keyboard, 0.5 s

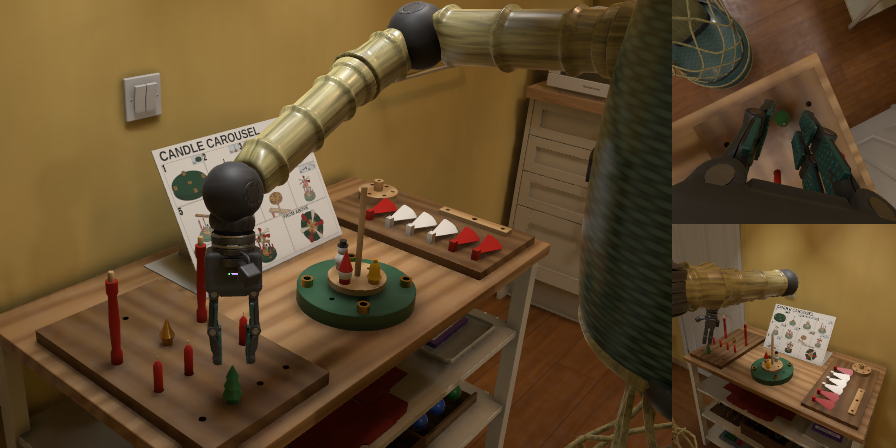R -113 633 938, 4 97 -26, -99 0 -14, 35. Base. Camera 752, 2 41 91, 100 -6 0

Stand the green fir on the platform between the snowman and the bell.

> a2 f22 e1 z9
